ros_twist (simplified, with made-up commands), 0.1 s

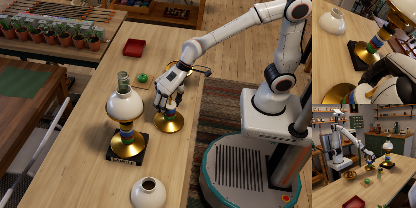R 543 193 104, -1 0 -100, 69 72 -1, 53, tips 21 29 177, 34 103 178, 9 103 178, -14 57 94, -30 55 84. Base. Camera 459 1119 1052, 11 -70 -71, -98 -18 2

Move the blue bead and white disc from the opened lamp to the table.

twist: {linear: {x: 0.000, y: 0.000, z: 0.000}, angular: {x: 0.00, y: 0.00, z: 0.00}}
gripper: {position: 0.048}
thumb: {thumb_x: 0.000, thumb_y: -0.047, thumb_z: 0.000}
index: {index_x: 0.000, index_y: -0.017, index_z: 0.000}
middle: {middle_x: 0.000, middle_y: -0.018, middle_z: 0.000}
ring: {ring_x: 0.000, ring_y: 0.000, ring_z: 0.000}
little: {little_x: 0.000, little_y: 0.000, little_z: 0.000}
cmd_vel: {linear: {x: 0.000, y: 0.000}, angular: {z: 0.00}}
